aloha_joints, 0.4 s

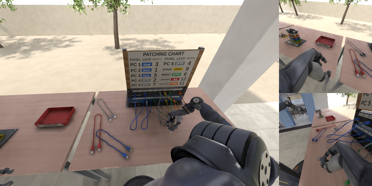R joints -37 41 39 105 107 -92 -31, 241 -375 919, -38 59 -72, 84 54 0, 5, tips 15 32 124, 16 59 125, 7 45 63, -10 42 56, -22 42 50. L joints -23 57 23 119 81 -52 29, 445 335 995, 9 -64 -77, -99 -14 0, 17, tips 15 -24 124, 15 -70 125, 7 -43 74, -10 -40 66, -21 -39 60. Torso joints 753. Base. Head -35 42. Camera 119 -48 1472, 61 -43 -67, -57 -82 0
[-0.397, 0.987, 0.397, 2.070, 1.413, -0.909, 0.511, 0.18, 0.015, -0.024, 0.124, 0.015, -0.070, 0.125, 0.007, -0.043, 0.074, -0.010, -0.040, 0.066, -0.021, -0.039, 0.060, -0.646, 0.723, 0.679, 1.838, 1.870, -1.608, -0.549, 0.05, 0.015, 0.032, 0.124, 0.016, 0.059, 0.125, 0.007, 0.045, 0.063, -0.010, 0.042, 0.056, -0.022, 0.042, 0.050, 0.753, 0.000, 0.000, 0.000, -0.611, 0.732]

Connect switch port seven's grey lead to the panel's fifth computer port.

[-0.400, 0.986, 0.401, 2.072, 1.414, -0.910, 0.509, 0.18, 0.015, -0.024, 0.124, 0.015, -0.070, 0.125, 0.007, -0.043, 0.074, -0.010, -0.040, 0.066, -0.021, -0.039, 0.059, -0.391, 0.905, 0.521, 1.655, 1.922, -1.567, -0.463, 0.00, 0.016, 0.041, 0.121, 0.017, 0.049, 0.122, 0.007, 0.045, 0.063, -0.011, 0.043, 0.056, -0.021, 0.041, 0.051, 0.753, 0.000, 0.000, 0.000, -0.609, 0.732]
